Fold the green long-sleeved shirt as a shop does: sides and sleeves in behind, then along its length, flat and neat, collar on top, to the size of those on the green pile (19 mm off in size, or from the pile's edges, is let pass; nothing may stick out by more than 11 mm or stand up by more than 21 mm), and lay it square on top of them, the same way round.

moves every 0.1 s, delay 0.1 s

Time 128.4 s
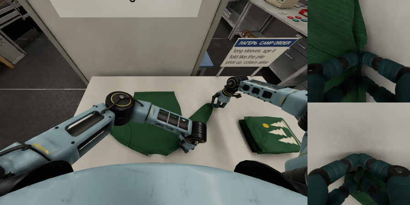C558 R606655343500600500491500400000t518495631i519504632m481508630r481492630e614562276 L542656279500600500542500409000t519510629i519494627m481492628r481508628e470578291 E500557

hold
Rt500524485i500465474m500470480r500531479 Li500525484m500527483r500473483
R499501499t500517490i500473482m500476486r500524486 L500500498t500483492i500523486m500525485r500475485
Rt500504497i500492494m500491496r500509496 Lt500486493i500519489m500521488r500479488
Rt500492500i500507499m500504501r500496501 L500500497t500490496i500514494m500515493r500485493
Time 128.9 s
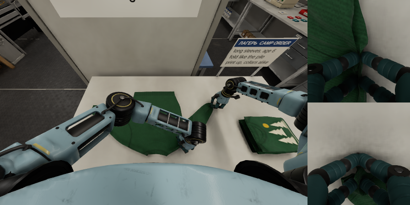C558 R606657343500600500491500400000t519495631i519505632m481508630r481492630e613563277 L542657279500600500542500409000t519509629i519494628m481492628r481508628e470578291 E500557

Rt500493500i500508499m500505501 L500500497t500492497i500511495m500513494r500488494
Rt500490500i500511500m500511501r500490501 L500500497t500496499i500506498m500508497r500492497
Rt500494500i500507500 L501500497t500504501i500495502m500497501r500504501e500506497
Rt500492500i500509500m500514501r500485501 L501500497t500510502i500487503m500489503r500511503e500507496
Rm500512501r500487501 L501500497i500487503m500488503r500512503
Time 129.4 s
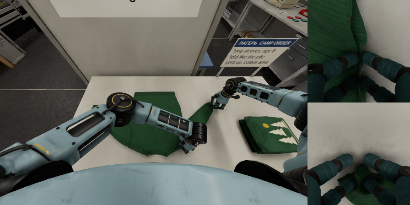C558 R606657343500600500491500400014t519485631i519515631m481516630r481485630e613563277 L542657278500600500542500409003t519511630i519492629m481491629r481509629e471579291 E500557

Rt500493500i500508500m500514500r500485500 L500500497t499511501i500482502m500484502r500514502
Rm500511500r500488500 L500501498i500484501m500485501r500508500e499507496
Rm500509500 Lt500504500i500486501m500487501e497513494
Rm500506501 Lt500501500i500490501m500490501e495519492
Rt500498500i500502500m500506501r500495500 Lt500502500i500492500m500491500r500503500e496519491
